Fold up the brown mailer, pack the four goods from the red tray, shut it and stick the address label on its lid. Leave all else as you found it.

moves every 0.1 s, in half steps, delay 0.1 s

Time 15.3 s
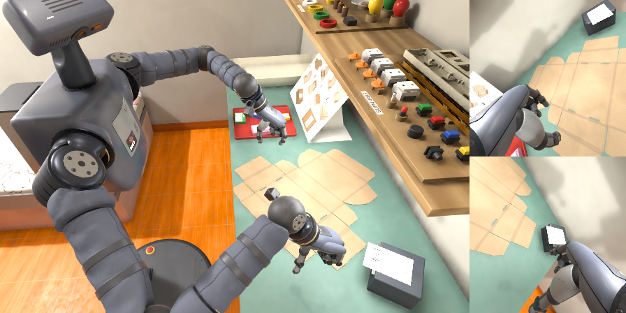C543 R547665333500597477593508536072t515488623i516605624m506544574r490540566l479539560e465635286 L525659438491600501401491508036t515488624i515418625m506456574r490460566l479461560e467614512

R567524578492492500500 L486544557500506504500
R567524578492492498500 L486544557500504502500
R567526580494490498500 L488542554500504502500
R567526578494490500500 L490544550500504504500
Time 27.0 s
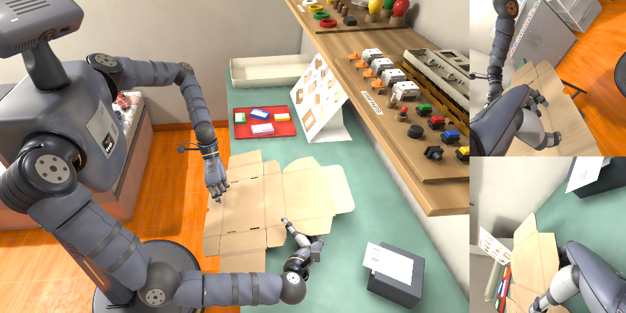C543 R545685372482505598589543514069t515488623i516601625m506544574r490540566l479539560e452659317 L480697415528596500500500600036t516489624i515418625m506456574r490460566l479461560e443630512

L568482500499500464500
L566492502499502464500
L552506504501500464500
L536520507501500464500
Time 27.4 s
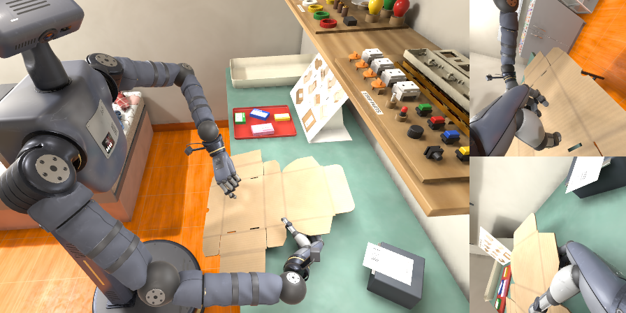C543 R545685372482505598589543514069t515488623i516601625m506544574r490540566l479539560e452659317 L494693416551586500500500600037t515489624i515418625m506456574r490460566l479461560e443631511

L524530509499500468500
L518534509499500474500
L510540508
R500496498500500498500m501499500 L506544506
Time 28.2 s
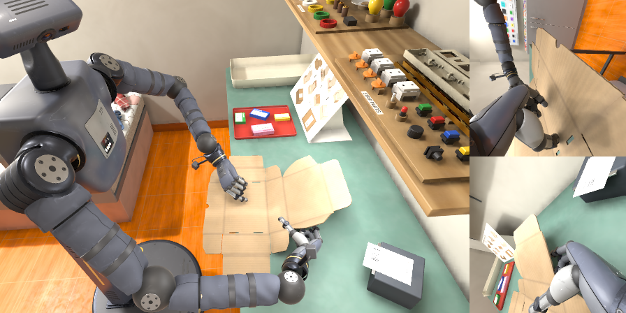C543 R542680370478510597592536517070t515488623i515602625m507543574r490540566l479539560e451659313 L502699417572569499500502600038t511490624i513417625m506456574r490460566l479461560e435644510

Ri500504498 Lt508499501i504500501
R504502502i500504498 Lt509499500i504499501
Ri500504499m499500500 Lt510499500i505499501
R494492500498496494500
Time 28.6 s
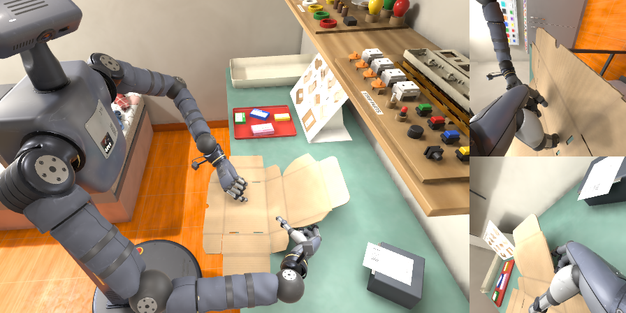C543 R541679370478512597592535517071t515488623i515603624m507543574r490540566l479539560e450659312 L502699417572569499500502600038t511490624i513418625m506456574r490460566l479461560e434644510

R476476497491490484500m499500501 Lt511498501
R460466495487486476500i501501500 Lt512498501i506499501
R452464496485486475500i501499501
R448468496483488475500i501497501 Lt513498501
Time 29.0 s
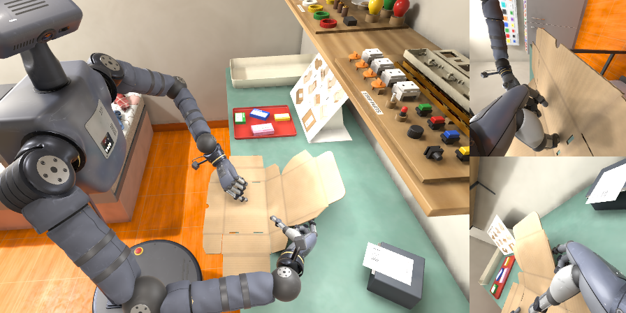C543 R535674369474519594594526521074t515488623i515610622m506543574r490540566l479539560e446660307 L502699417573569499500502600038t512490624i514418625m506456574r490460566l479461560e435644510

R440476496481490475500i501495502 Li506499501
R432486498479492475500i501494502 Lt513497500
R428496501479494475500 Lt513497500
R426506501479496477500i500494502 Lt513497500
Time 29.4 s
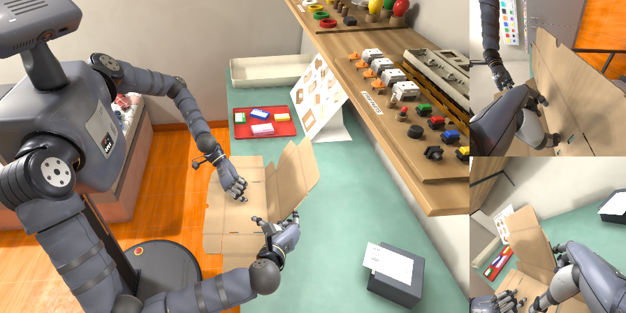C543 R521669368473538588596510525073t515488623i516609622m506543575r490540566l479539560e435660297 L502699417573569499500501600038t513490625i515418625m506456574r490460566l479461560e435644510

R424516501477496483500i500495502m501500500 Li505499501
R426524501480498487500i500495502 Lt514497500
R432530502482498493500i500494502
R442534502482498497500i499494502
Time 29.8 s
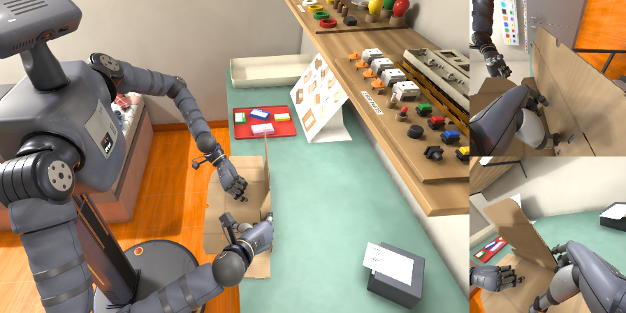C543 R505672367479556580597500525072t515488623i516607623m506543575r490540566l479539560e421658287 L502699417573569499500501600038t513490624i515418625m506456574r490460566l479461560e435644510

R452538502484498499500
R482522501i499496501 Lt514496499
R534486501508500504500 Lt515496499i504499501
R574464501520500507500i499499500 Li504499501
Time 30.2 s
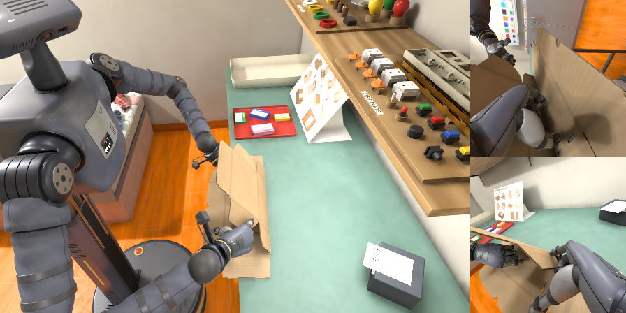C543 R494679367480565574597500526070t515488623i515603625m507543575r490540566l479539560e413656283 L502699417573568499501501600038t514489624i515417625m506456574r490460566l479461560e435644510

R592464503524500513500i500502499m499500500
R588472499522498513500i500504499 Lt515496500
R572482489514496507500
R547488474504494498500 L500530506504498512500i504498501
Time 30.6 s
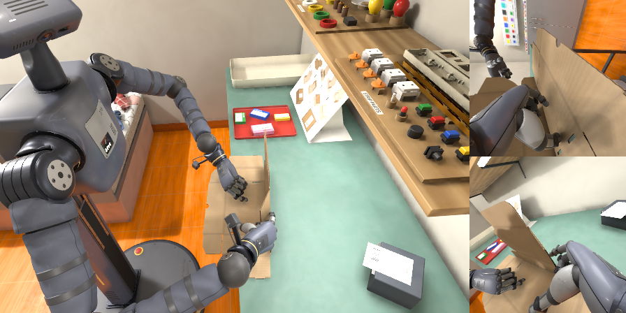C543 R510670367475550583596503527070t515488623i515603624m506543574r490540566l479539560e427659290 L502699417573569498501501600038t514490624i515418626m506456574r490460566l479461560e435643510

R521494459491490484500 L502530506505498520500t516496500
R502498448483486477500 L504530504503496528500
R496500446479486475500 L504530504503496530500e546460490
R494504452479486475500t500507501i500493501 L504530504503498532500t516496500i504498500e548456488
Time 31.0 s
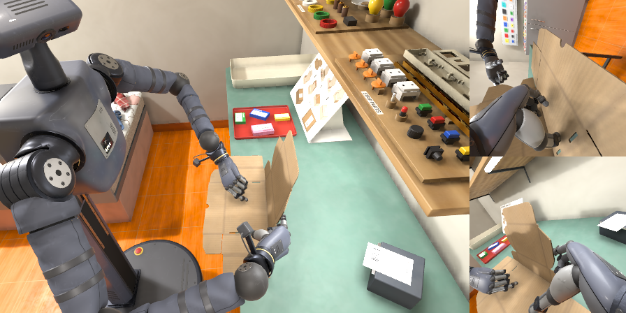C543 R515668359474556579594495534071t515488623i515605624m506543574r490540566l479539560e431657290 L502698417567574498501501600037t514489624i515417626m506456574r490460566l479461560e439639510

R491508464481486475500t500512501i500498500 L504530504503498532500t506495501i501500500r500500499
R487512478481484475500t500514501i500501500 L504532506503498530500t502491500i500506499m500500498r500499498l500500498
R484514491479484475500t500513500i500505499 L504532506503498530500t501491500m500500497r500500497l501500497
R482518503481486475500t500513500 L506530506503498530500t502493500i501505500m500500497r500500497
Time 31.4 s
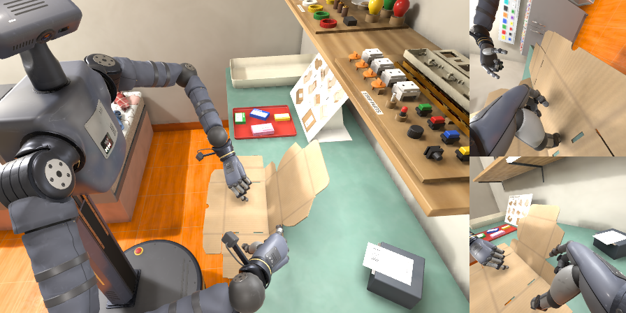C543 R512670351479572567587483546059t515499624i515603624m506543574r490540566l479539560e428654285 L503698417552585499501501600038t513490624i514418625m506456574r490460566l478461559e448629508

R480522511481486475500t500503500i500491502 L508530508501500530500t503495500i502503500m500500497r500500497l501499497
R477526517481484475500t500513500i500478503m500500498r500501498l500501498 L508530508501500530500t504496500m500500497r500500497
R475526519481484475500t500505500i500491501m501500500r500501500l501500500 L508530508503498528500t504497500i502502500r500499498
R475524521481486475500i500491499 L508530508503500528500i502501501m501500500r500499500
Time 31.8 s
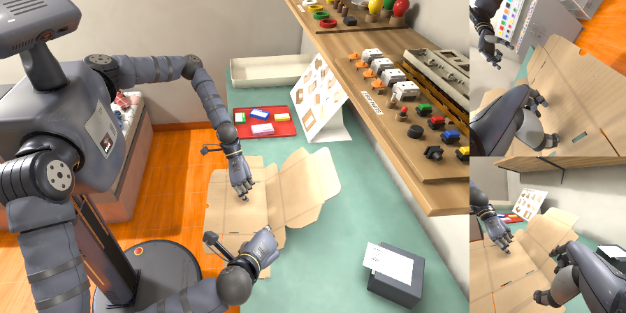C543 R507674352488584553577474558045t515509624i515595626m506543574r490540566l479539559e423654283 L503698416536593499500501600037t511490624i513418625m506456570r490460562l479460556e456619504

R475524521479486475500i500494499m500500501r500500501l500500501 L508530508501500528500t504497501m500500501l500500501
R473524521479486475500i500490500 L506530508501500524500t503498501m500500502r500500502l500501502
R469524525481484475500t500510499i500492500m500500499l500500499 L502532506m500500502
R467524527481484475500t501524496i502480498m500500497r500500497l500500497 Li501501500m500500502r500500502l500501502
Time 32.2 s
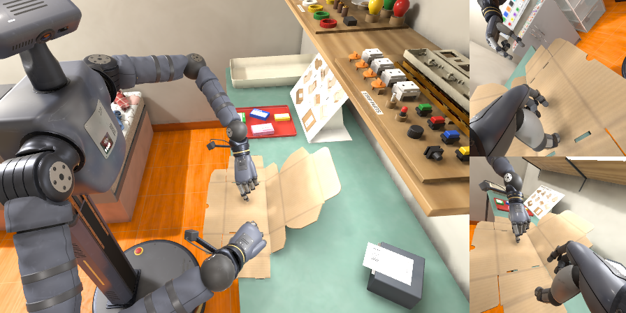C543 R500679355501592539564469571035t515514624i515584626m506543574r490540566l479539560e418654281 L504698417520598499500501600037t512489624i514418625m506456570r490459562l479460556e459618501

R463522531481486475500t500501500i500497500m500500501r500499500l501500500 Li501500500
R459522535481486475500t500491501i500503500m500500501r500500501l500500501 Lm500500501r500500501
R457520536481486475500 Lm500500501
R455520538481484475500 Lt502498500
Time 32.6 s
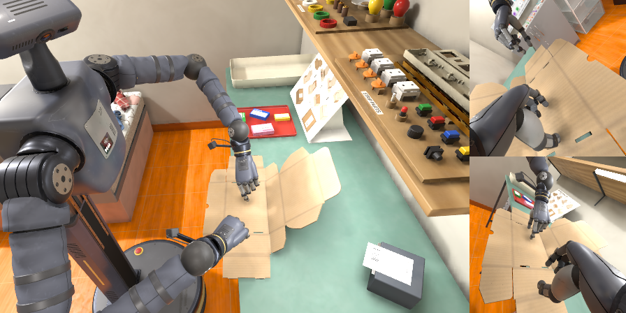C543 R492684361517595526549469582023t515521624i515576625m506543574r490540565l479539559e412654281 L504698416519598500500500600038t513490624i515418625m506456572r490459564l478461558e459618501

R455520540481484475500
R455520540481486475500 Lr500500501
R455518538479486475500
R455518538479486475500
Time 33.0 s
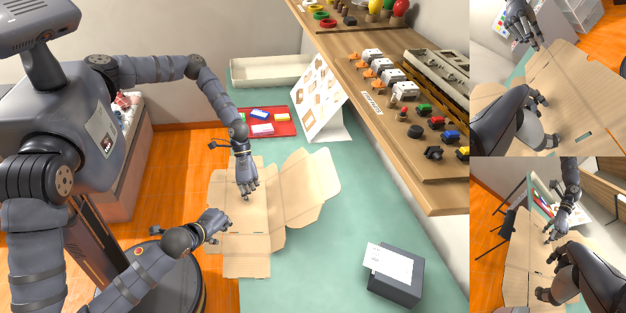C543 R481688369533593515533473590032t515514625i515580625m506543574r490540566l478539560e405657282 L504698416519598499500501600038t513490624i515418625m506456573r490460564l478461558e459618501

R455520536481486475500 Ll500500501
R455520536481484475500
R455520538481484475500
R455520538479486475500
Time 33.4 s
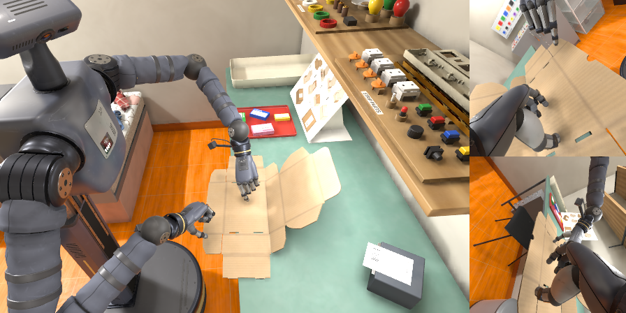C543 R471691377551586507518482597032t515514625i515580625m506543574r490540566l478539560e397662287 L504698416519598499500501600038t513490624i515418625m506456573r490459565l478461559e459618501

R455520536479486475500
R465516529485488481500
R487510514492494490500
R502504504
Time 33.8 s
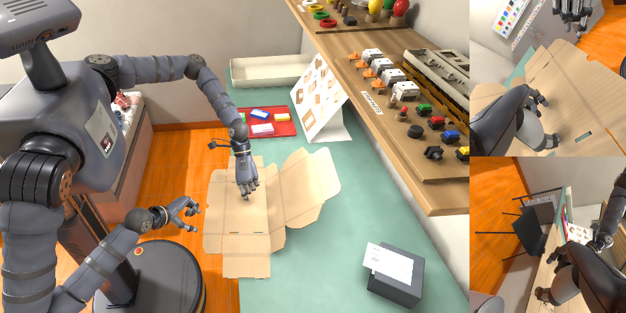C543 R461694384565576501506493600032t515514625i515580625m506543574r490540566l478539560e387665294 L504698416519598499500501600038t513490624i515418625m506456573r490459565l478461559e459618501

hold
hold
hold
hold
R508504502
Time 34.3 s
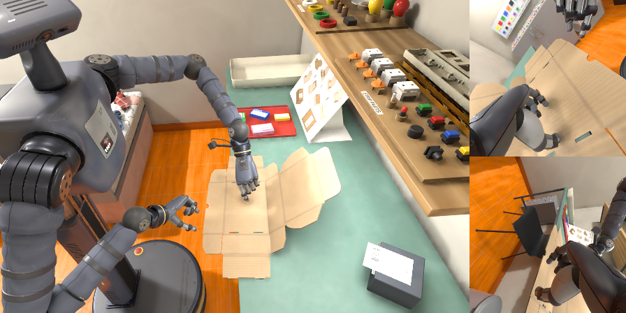C543 R461694384566575501505495600032t515514625i515580625m506543574r490540566l478539560e386666295 L504698416519598499500501600038t513490624i515418625m506456573r490459565l478461559e459618501

R510506502
hold
hold
hold
R508532512496496494500
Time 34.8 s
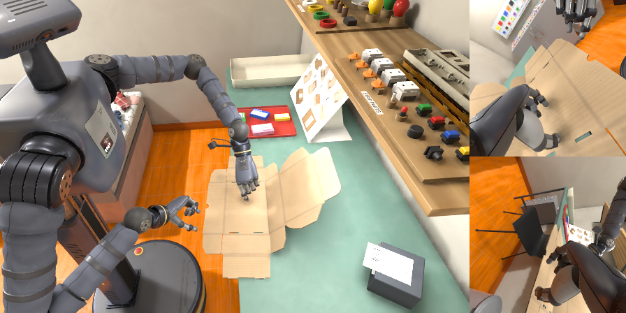C543 R461695384566575501505495600032t515514625i515580625m506543574r490540566l478539560e387666295 L504698416519598499500501600038t513490624i515418625m506456573r490459565l478461559e459618501

R515558521492494488500
R527552519492496488500
R538528513494498492500
R540502507
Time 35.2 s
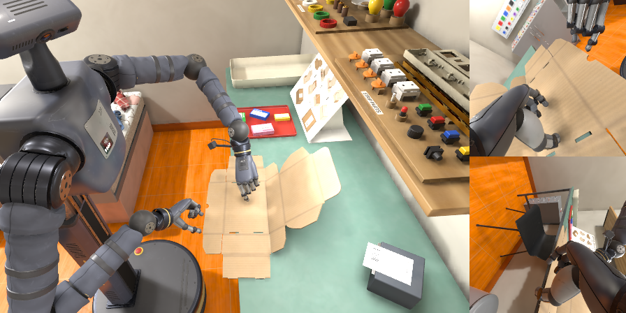C543 R464703387571570499502499600032t515514625i515580625m506543574r490540566l478539560e387669299 L504698416519598499500501600038t513490624i515418625m506456573r490459565l478461559e459618501

R534480501
R530460499500500504500t498500500
R530448499500500508500t497500500e544504500
R538446501500500512500t496501500i498501500e556504504
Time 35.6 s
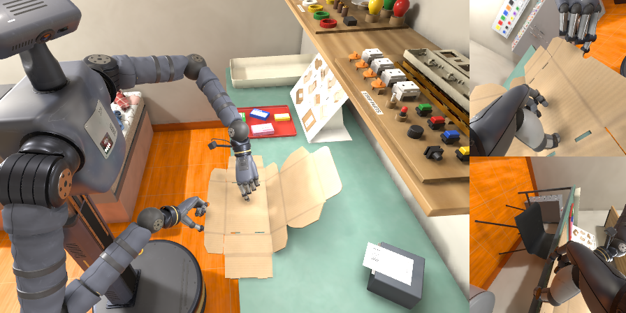C543 R469700388571570499502501600033t518513625i516579625m506543574r490540566l478539560e393670300 L504698416519598500499500600038t513490624i514418625m506456573r490459565l478461559e459618501

R546450500501500516500t495501499e568504508
R554460500501500518500t495502499i498502500e576504509
R560470500501500518500e581502513
R566482500501502516500e577498513
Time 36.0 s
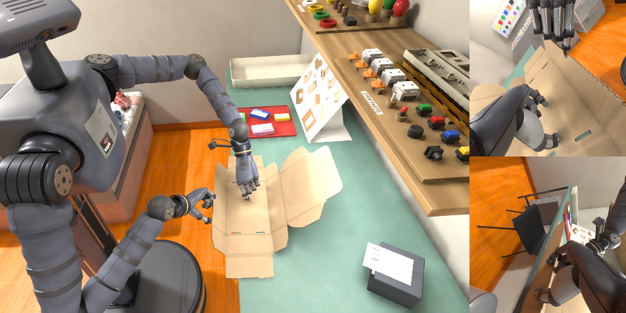C543 R477690388563577499501501600033t515513624i516579625m506543574r490540566l478539560e407671301 L504698417519598500499500600038t513490624i514418625m506456573r490459565l478461559e459618501

R568492500501502516500t497502500i498502500e569494514
R562502500501500516500
R548508500500500512500
R506502500500502500500t499500500
